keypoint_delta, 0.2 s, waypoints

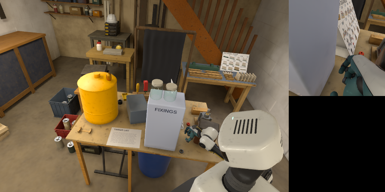R 345 900 784, -52 86 3, 10 2 100, 27, tips 16 18 106, 16 77 107, 6 43 74, -10 40 65, -21 39 59. Base. Camera 1038, 3 57 82, 100 -5 0

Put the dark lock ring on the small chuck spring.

R506555483492497501496497509t499498501i500501500m500500501r500500500l500500501 B500500500
